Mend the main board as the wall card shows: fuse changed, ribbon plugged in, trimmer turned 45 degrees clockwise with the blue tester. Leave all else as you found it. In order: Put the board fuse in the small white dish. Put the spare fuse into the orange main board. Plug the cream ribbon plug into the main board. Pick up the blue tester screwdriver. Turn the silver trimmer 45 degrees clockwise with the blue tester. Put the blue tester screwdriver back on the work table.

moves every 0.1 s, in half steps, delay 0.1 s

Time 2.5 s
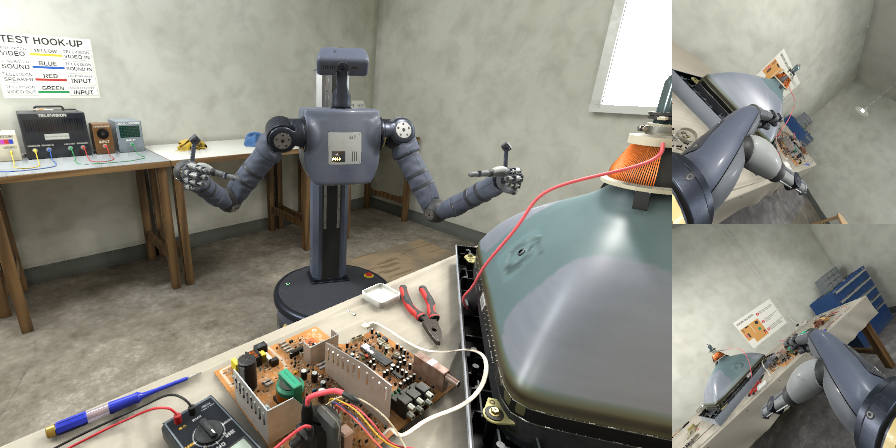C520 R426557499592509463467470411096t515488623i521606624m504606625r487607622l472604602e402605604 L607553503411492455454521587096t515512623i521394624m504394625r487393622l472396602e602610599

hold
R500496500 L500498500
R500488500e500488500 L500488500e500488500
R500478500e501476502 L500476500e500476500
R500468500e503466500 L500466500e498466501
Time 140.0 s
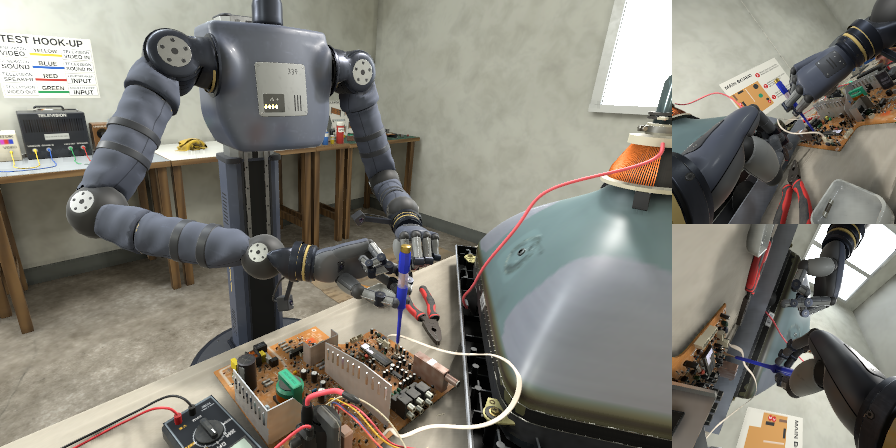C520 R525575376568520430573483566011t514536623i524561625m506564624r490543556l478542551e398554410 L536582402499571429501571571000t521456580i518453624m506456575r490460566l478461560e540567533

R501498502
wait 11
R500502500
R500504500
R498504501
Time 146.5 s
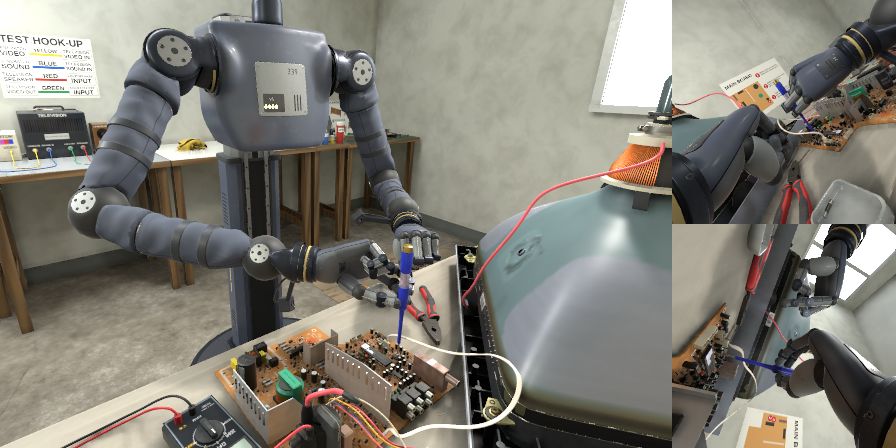C520 R525575375568520430573483566011t513537623i524561625m506565624r490543556l478542551e399554410 L536582403499571429501571571000t521456580i518453624m506456575r490460566l478461560e540567533

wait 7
R500502500
R500498500
R498496501
hold
hold
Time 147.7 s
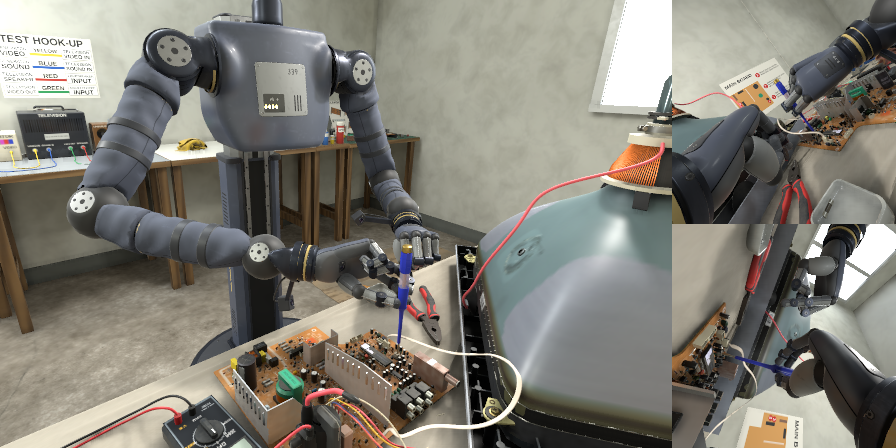C520 R525575376568520430573483566011t514536623i524561625m506564624r490543556l478542551e398554410 L536582402499571429501571571000t521456580i518453624m506456575r490460566l478461560e540567533

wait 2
R500502500
R500504500
R500504500
R500502500
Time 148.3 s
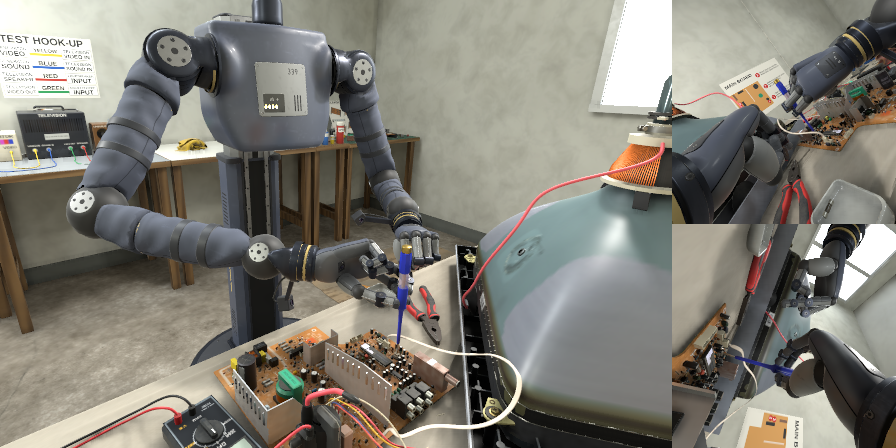C520 R525575376568520430573483566011t514536623i524561625m506564624r490543556l478542551e398554410 L536582402499571429501571571000t521456580i518453624m506456575r490460566l478461560e540567533

R500502500
R500502500
R500502500
hold
hold
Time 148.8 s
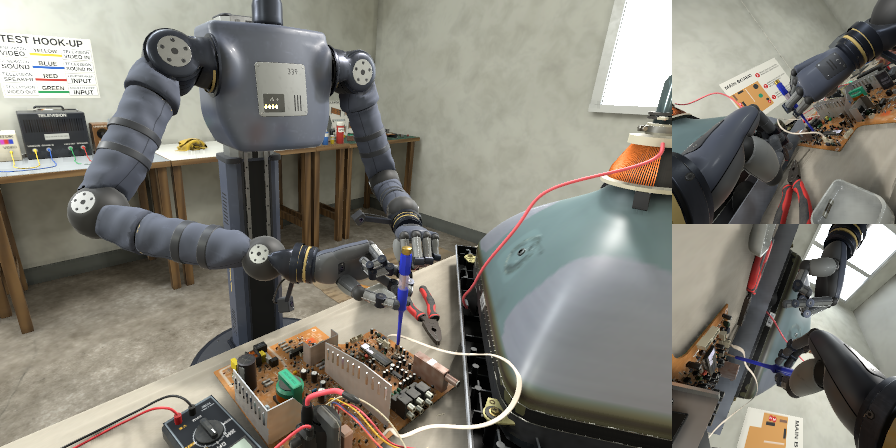C520 R525575376568520430573483566011t513536623i524561625m506564624r490543556l478542551e398554410 L536582402499571429501571571000t521456580i518453624m506456575r490460566l478461560e540567533

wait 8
Re502508512
hold
hold
Re500508510
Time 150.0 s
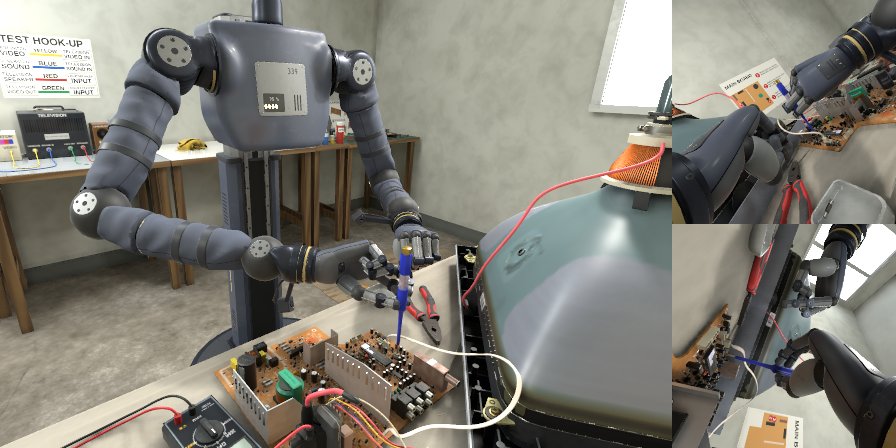C520 R525575376568520430573483566011t513536623i524561625m506564624r490543556l478542551e399555411 L536582402499571429501571571000t521456580i518453624m506456575r490460566l478461560e540567533

hold
hold
Re503510513
Rt504512496m500495499
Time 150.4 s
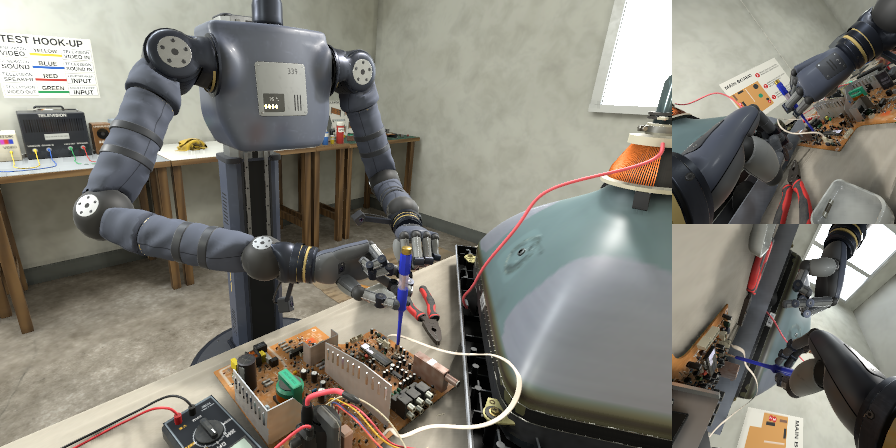C520 R525575376568520430573483566011t513536623i524561625m506564624r490543556l478542551e399556412 L536582403499571429501571571000t521456580i518453624m506456575r490460566l478461560e540567533

Re504514517
hold
Re506518523
R500502500 L506496511503498500500
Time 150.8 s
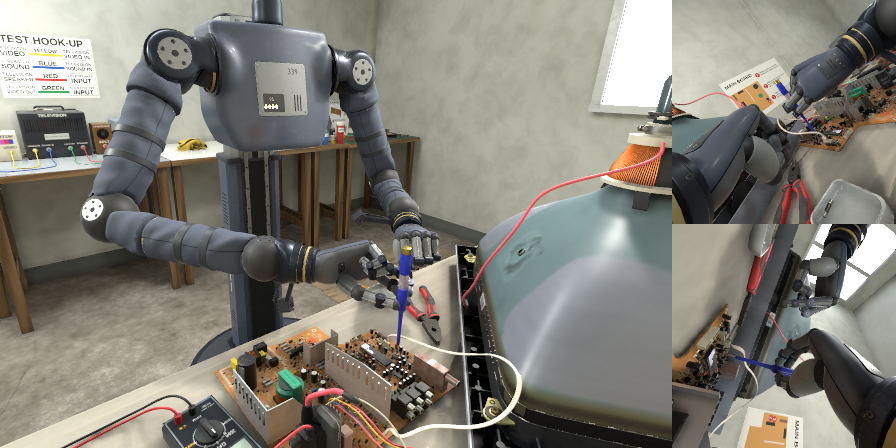C520 R525575376568520430573483566011t514536623i524561625m506564624r490543556l478542551e399558416 L536582403499571429501571571000t521456580i518453624m506456575r490460566l478461560e540567533

L517492527507492499500
R500504500500504500500 L530488548511488501500
R501504502500508500500 L539484566515482503500
R504502505500512500500 L547482575517478502500
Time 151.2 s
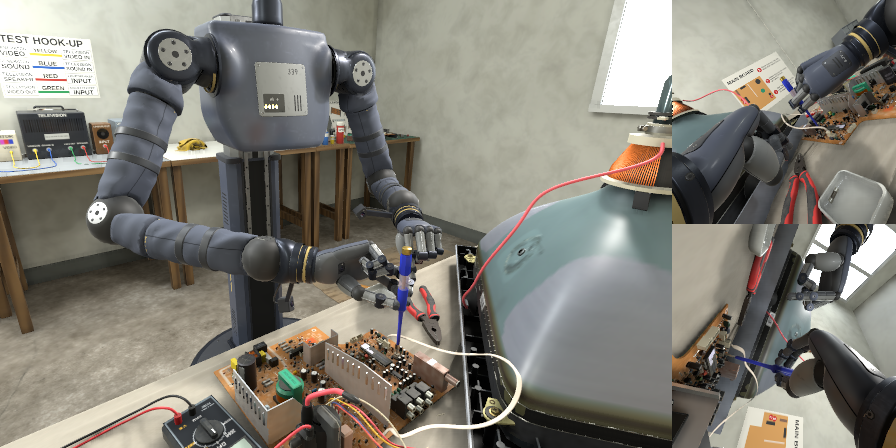C520 R525575375568520429574483565011t514536623i524561625m506564624r490543556l478542551e400560418 L539580408502574433497567574000t521456580i518453624m506456575r490460566l478461560e538567538

R505502503500518500500 L550482578520478502500
R504502502500524500500e504458442 L545482577520478502500
R501502502500526500500 L541484575521476503500
R501502502501526502500 L533488568521474506500
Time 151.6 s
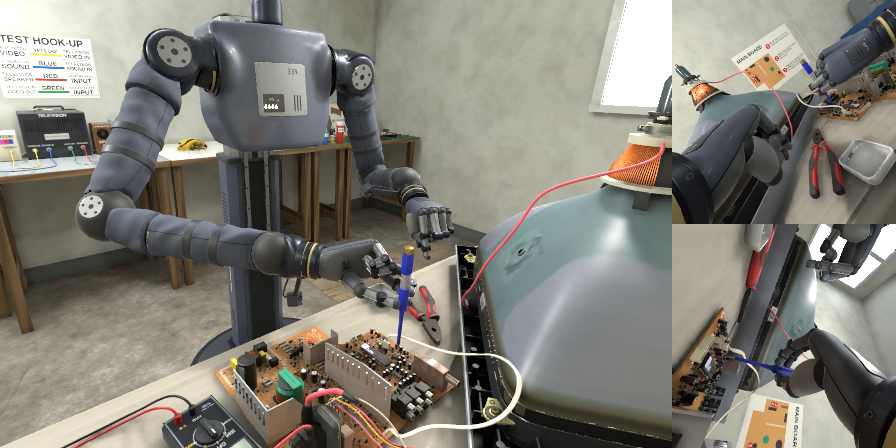C520 R526575376558520421581482555011t514536623i524560625m506564625r490543556l478542551e400555410 L549577425510582444484557581000t521456580i518453624m506456575r490460566l478461560e533565550

R504502505501526502500 L527492561521472506500
R505504503498526501500 L522494555519472505500
R505504503500526500500 L518494550518472506500
R504504502501526502500 L516496544516476507500
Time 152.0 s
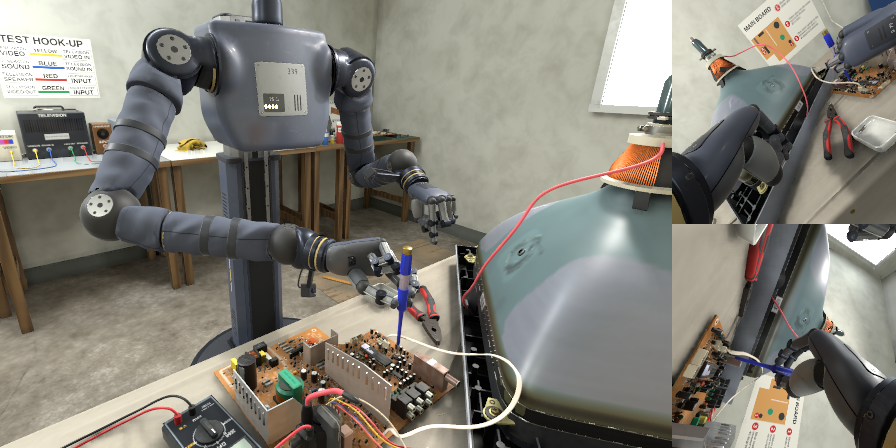C520 R526575376542520411591482539011t514536623i524561625m506564625r490543556l478542551e405555410 L556575439516590459466544583000t521456580i518453624m506456575r490460566l478461560e524565554

R504502502501528502500e534518519 L511498535512480505500
R504502502500528500500 L508498522510488502500
R507504502500526500500 L502500509506494501500
R507504502500526500500
